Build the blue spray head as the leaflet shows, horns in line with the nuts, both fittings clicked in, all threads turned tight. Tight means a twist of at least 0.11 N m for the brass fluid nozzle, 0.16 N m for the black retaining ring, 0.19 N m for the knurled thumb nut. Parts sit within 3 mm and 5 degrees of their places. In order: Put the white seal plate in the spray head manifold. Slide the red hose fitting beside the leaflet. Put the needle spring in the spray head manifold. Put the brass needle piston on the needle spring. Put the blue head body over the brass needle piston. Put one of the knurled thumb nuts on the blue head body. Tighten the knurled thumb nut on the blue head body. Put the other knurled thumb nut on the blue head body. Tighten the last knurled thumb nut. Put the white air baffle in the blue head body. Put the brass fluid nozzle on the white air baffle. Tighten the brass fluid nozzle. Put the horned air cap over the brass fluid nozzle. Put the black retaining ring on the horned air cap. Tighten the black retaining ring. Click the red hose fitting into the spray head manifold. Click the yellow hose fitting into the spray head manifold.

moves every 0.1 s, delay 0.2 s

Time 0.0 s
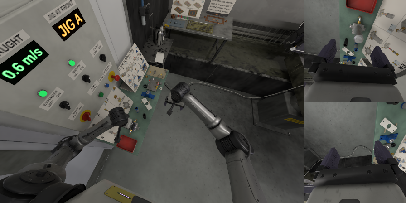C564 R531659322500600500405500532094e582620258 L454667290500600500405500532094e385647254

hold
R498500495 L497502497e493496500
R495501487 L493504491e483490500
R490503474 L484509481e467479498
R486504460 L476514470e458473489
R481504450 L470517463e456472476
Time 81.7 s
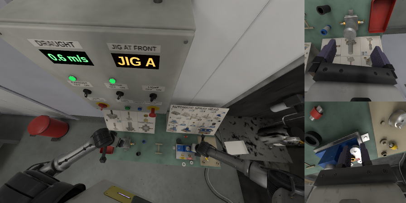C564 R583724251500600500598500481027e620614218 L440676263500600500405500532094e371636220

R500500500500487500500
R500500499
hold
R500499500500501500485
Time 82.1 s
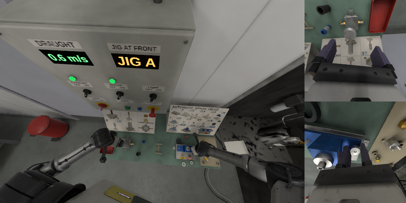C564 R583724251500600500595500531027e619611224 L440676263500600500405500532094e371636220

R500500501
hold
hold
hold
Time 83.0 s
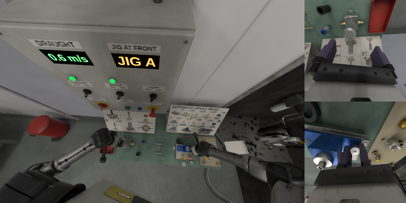C564 R583724251500600500596500529024e620611223 L440676263500600500405500532094e371636220

R500500500500556500500
R500500500500556500500
R500500500500557500500
R500500500500557500500e499510485
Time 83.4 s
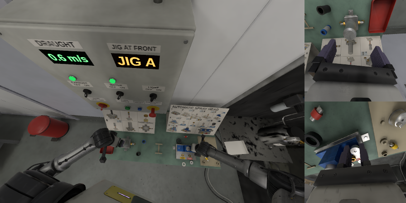C564 R583724251500600500592500460024e620615215 L440676263500600500405500532094e371636220

R500500500500556500500
R500500500500556500500
R500500500500556500500
R500500500500556500500
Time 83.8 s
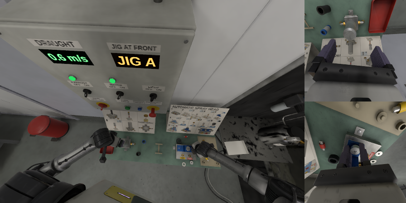C564 R587722259500600500534500406024e624617215 L444673270500600500405500531094e375633225

R500500500500556500500
R500500500500556501500
R500500500500556501500e495509488
R500500500499556500500
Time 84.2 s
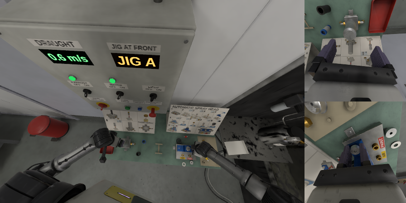C564 R587722259500600500455500411024e622622208 L444673270500600500405500531094e375633225

R500500500499556500500
R500500500500556500500
R500500500500556501500
R500500500500556501500
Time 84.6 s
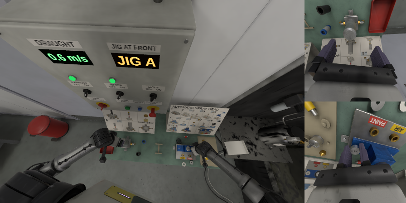C564 R587722259500600500404500472024e620626203 L444673270500600500405500531094e375633225

R500500500500557500500e491510488
R500500500500556500500
R500500500500556500500
R500500500500556500500
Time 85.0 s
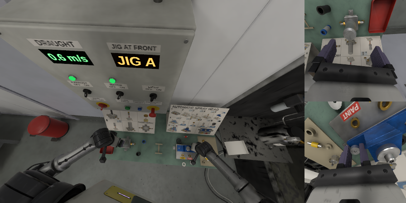C564 R587722259500600500414500551024e616631197 L444673269500600500405500531094e375633225

R500500500500556500500
R500500500500556500500e485512488
R500500500500553500500
R500500500500534500500
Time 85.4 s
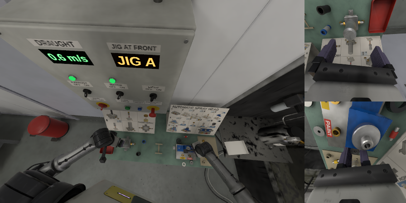C564 R587722259500600500478500597023e610636191 L444673269500600500405500531094e375633225

R500500500500513500510
R500500500500502500504
hold
hold
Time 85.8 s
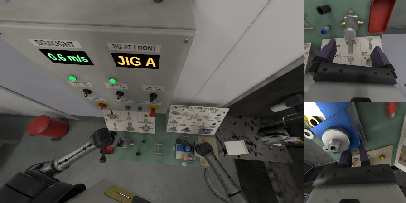C564 R587722259500600500528500596023e606639188 L444673270500600500405500531094e375633225

R500500500500495500500
R500500500500477500500
R500500500500457500500
R500500500500446500500e518486514
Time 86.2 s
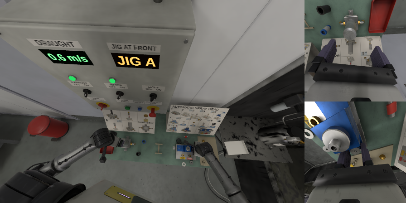C564 R587722259500600500526500597027e606639188 L444673269500600500405500531094e375633225

R500500500500444500500
R500500500500444501500
R500500500500443501500
R500500500500443500500
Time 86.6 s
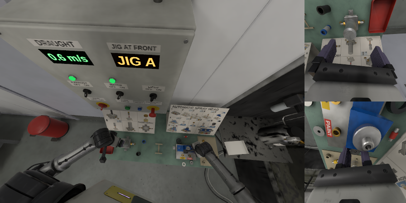C564 R587722259500600500457500591027e612634193 L444673270500600500405500531094e375633225

R500499500500444500500
R500500500500444500500e511487516
R501500500500444500500
R501500500500444500500
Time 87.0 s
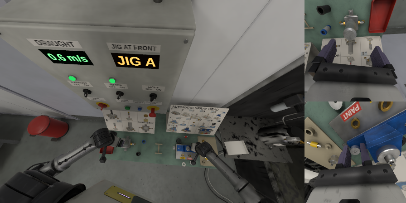C564 R587722259500600500405500531027e617630198 L444673269500600500405500531094e375633225

R499499500500444500500
R499500500500444500500
R500500500500444500500
R501500500500444500500e506488517
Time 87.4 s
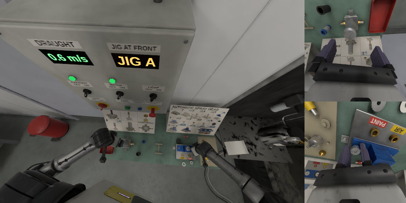C564 R587722259500600500412500452027e621625204 L444673269500600500405500531094e375633225

R500499500500444500500
R500499501500443500500
R500500500500443500500
R500500500500444500500
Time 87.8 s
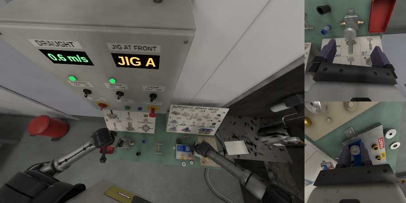C564 R583724251500600500474500403027e619623203 L440676263500600500405500532094e371636220

R500500500500444500500
R500500500500444500500
R500500500500444500500e502488520
R500500500500444500500
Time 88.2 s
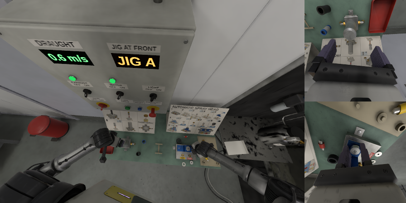C564 R583724251500600500553500415027e620619209 L440676263500600500405500532094e371636220

R500500501500444500500
R500500500500444500500
R500500500500448500500
R500499500500467500500
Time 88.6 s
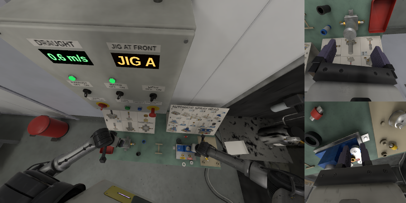C564 R587722259500600500598500482027e625611225 L444673270500600500405500531094e375633225

R500499500499487500500
hold
hold
R500500500500500500485
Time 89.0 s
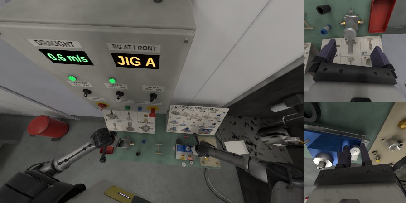C564 R587721259500600500595500531027e624608231 L444673270500600500405500531094e375633225

hold
hold
hold
hold
hold
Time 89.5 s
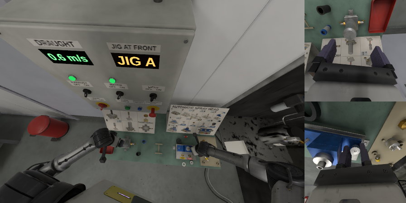C564 R587721258500600500595500532025e624608231 L444673269500600500405500531094e375633225

R500500501500504500500
R500500501500523500500
R500501501500544500500
R500501501500554500500
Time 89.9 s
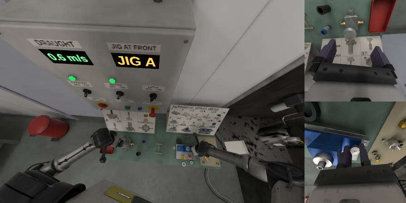C564 R587722258500600500595500530024e624608231 L444673269500600500405500531094e375633225

R500501501501556500500
R500501501501557500500
R500501501500557500500
R500501501500556500500e498510484
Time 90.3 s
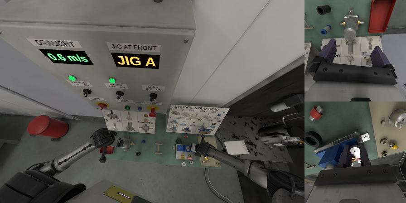C564 R587722259500600500592500461024e625612223 L444673269500600500405500531094e375633225

R500501501500556500500
R500501500500557500500
R500501500500557500500
R500501500500556500500
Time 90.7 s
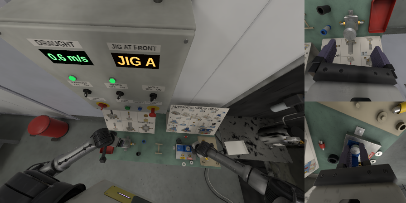C564 R587722259500600500535500406024e624617215 L444673270500600500405500531094e375633225

R500501500500556500500
R500501500500556501500e496509487
R500501500500556501500
R500501500500556500500
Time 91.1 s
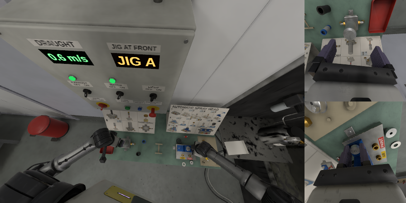C564 R587722259500600500455500411024e622622208 L444673269500600500405500531094e375633225

R500501500499556500500
R500501500499556500500
R500501500500556500500
R500501500500557500500e491510487
